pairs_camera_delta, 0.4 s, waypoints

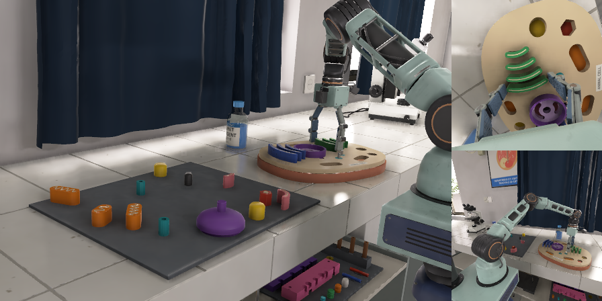R 319 -27 1507, -5 97 26, 53 24 -81, 104. Base. Camera 400, 5 -97 -25

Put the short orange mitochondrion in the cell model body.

position x=-1 y=-12 z=-6 rotation rx=-0.1 ry=-0.2 rz=-0.1 | base forward=+0 left=+0 turn_left=+0.0
